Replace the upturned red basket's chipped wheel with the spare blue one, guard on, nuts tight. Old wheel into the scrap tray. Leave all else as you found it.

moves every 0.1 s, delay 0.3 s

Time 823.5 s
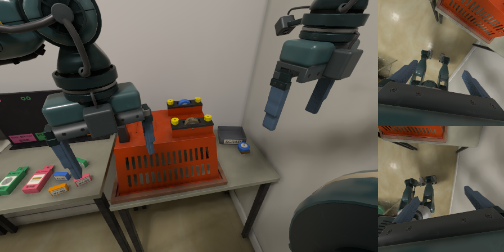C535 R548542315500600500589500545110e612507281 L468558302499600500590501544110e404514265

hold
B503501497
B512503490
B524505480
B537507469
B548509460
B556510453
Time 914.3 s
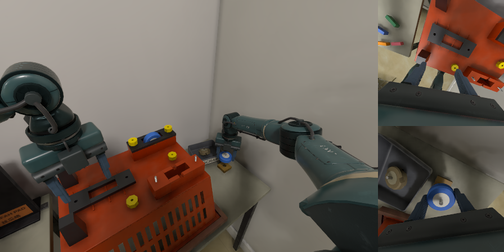C535 R545649395500600500595500468062e569568329 L447579305500600500572500569071e388531258

R493473497497506502500
R490462495496509503500
R487452493495511503500
R486448492495512503500
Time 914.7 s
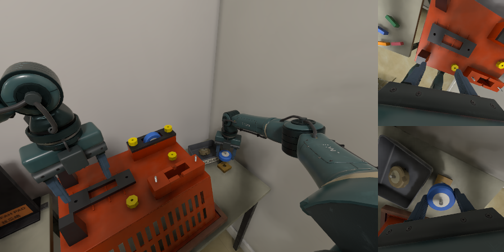C535 R545647395499600500594501467062e570566329 L447579305500600500572500569071e388531258

R485447492494512504500
R486447493494512504500
R486447493494512504500
R485447493494512504500
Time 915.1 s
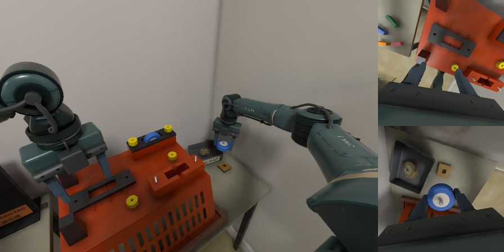C535 R539626392494600493587502451062e574559329 L447579305500600500572500569071e388531258

R483447490494512504500
R481449488494511504500 L501500500500500500484
R478451483493510506500e502483500 L504497503502500498500
R476455478491509507500 L509494506504500496500
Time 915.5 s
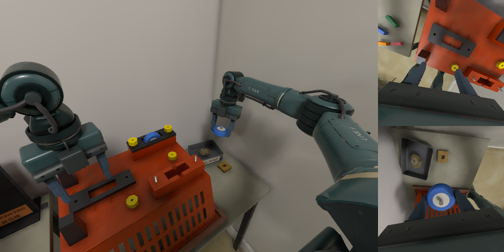C535 R533604389486598487577503436062e576551330 L447579305500600500572500569071e388531258

R472461471490507508500 L516490512507500493500
R469466466490505509500 L524486517510500490500
R467474461489503510500 L527484520511500488500
R466480458489501511500 L528483520512500488500
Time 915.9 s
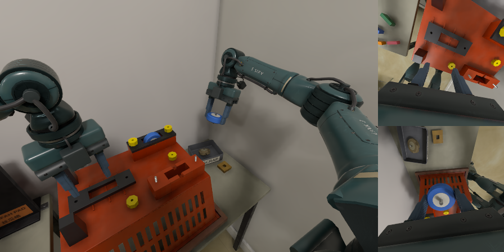C535 R523584381475595479567501426062e577545330 L450578307504600504572495569055e389531258

R464487455489499511500 L529482521512500488500
R464492454489498511500 L529481521513500488500
R465495454489498512500e506508497 L528481521513500487500
R466497454490497512500 L528482520512500487500
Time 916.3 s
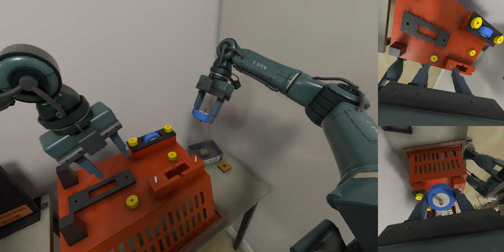C535 R509574365462586467565500424062e579544329 L461571315520596519569472566055e390532260

R468497456491497511500 L528482520512500488500
R471498461491497510500 L525483519511500489500
R478499472493498508500 L519486514509500491500
R486499483496499505500 L513491509506500494500
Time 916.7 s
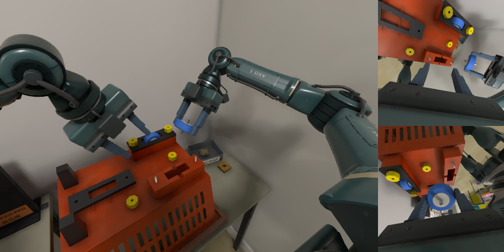C535 R495572346450574454568500426062e581548328 L473563323537586535562449560055e392534262

R493499492 L507495504
L502498501501500499500
L500500500
hold
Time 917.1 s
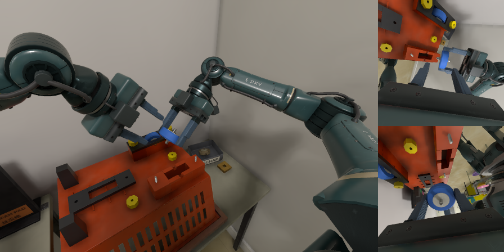C535 R487571336445565447569500428062e581552328 L481558328546577544556436553055e394536264

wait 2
L502504502500500500483
L504508505
L507513508
L509515510501500500500
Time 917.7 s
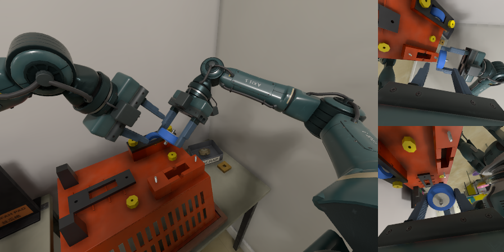C535 R486571335445565447569500428062e580552328 L481558328547577544555436553055e394536264

L509516510
L508515509
L507512508
L506510505e505501504
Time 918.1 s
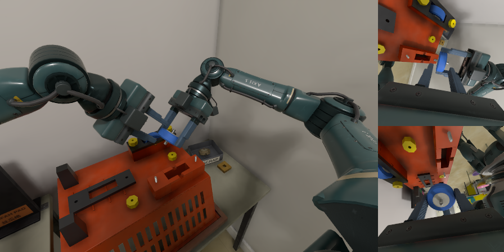C535 R486571335445565447569500428062e581552328 L483562331547577544555436553038e396538267

L503505503
hold
hold
L500500500500500500481
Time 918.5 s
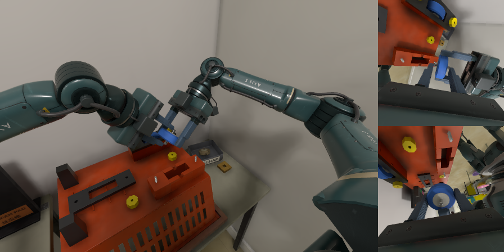C535 R486571335445565447569500428062e580552328 L487568334547576545556436553038e399540269

hold
hold
hold
hold
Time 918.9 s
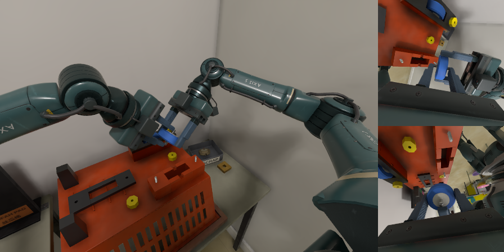C535 R486571335445565447569500428062e581552328 L487569335547576545555435552032e399540269

hold
R500500500500500500521
hold
hold
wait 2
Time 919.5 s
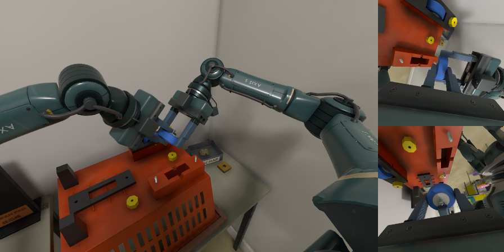C535 R486571335445565447569500428064e581552328 L487569335547576545555435552023e399540269

hold
R502498502
R505494505
R511487511
R518480517
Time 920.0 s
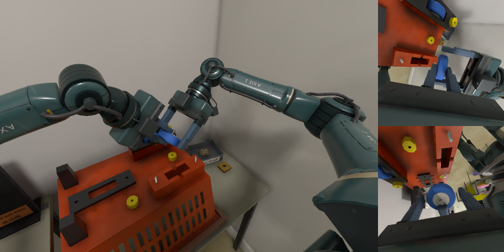C535 R486571335445565447569500428083e581552328 L487569335547576545555435553023e399540269

R525482525504496498500 L500500500499498500500
R532492532511490495500 L500501500497495500500
R536505535517486492500 L501503499494489501500
R538513537521483490500 L502504499490482501500
